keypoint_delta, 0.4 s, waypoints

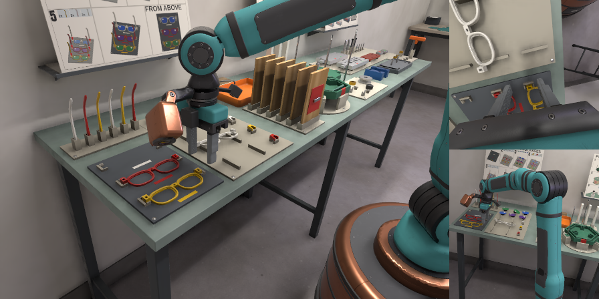R -31 365 597, 2 100 -5, 73 -5 -68, 52. Camera 1173, 3 51 86, 100 -6 0

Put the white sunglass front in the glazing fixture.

R551500675519506468517485469
